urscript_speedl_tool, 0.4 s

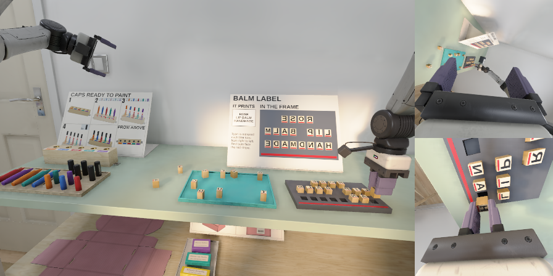R 459 295 563, 0 100 0, 9 0 100, 19. L -350 -44 862, 85 42 31, 40 -91 12, 94. Base. Camera 1151, 0 27 96, 100 0 0

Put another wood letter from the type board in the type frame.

speedl(in_tool([0.000, 0.001, 0.030, 0.00, 0.00, 0.00]), a=5) # right
rq_move(227) # right
speedl(in_tool([0.000, 0.000, 0.000, 0.00, 0.00, 0.00]), a=5) # left
rq_move(0) # left
set_base([0.000, 0.000, 0.000])
